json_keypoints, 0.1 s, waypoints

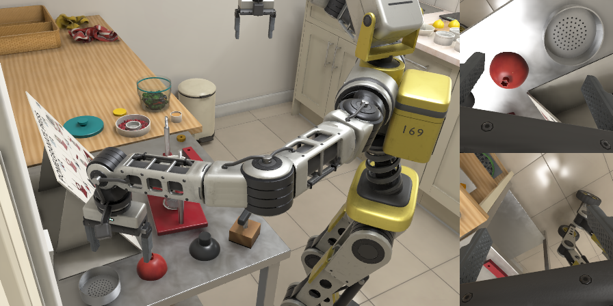R 489 -330 291, 0 0 -100, -84 -55 0, 103. L 422 550 112, -1 -1 -100, 98 18 -1, 105. Base. Camera -24 1071 803, 32 -77 -56, -91 -41 4
{"right": {"points": [489.4, -330.0, 410.9, 540.5, -296.4, 290.7, 437.4, -363.7, 291.0]}, "left": {"points": [422.8, 551.5, 232.2, 483.1, 561.8, 111.5, 360.4, 539.0, 112.8]}, "base": [0.0, 0.0, 0.000]}

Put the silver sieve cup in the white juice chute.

{"right": {"points": [489.3, -330.9, 410.2, 540.1, -296.8, 290.0, 437.5, -364.9, 290.4]}, "left": {"points": [449.9, 583.6, 205.2, 511.1, 594.6, 85.0, 388.2, 572.9, 85.3]}}
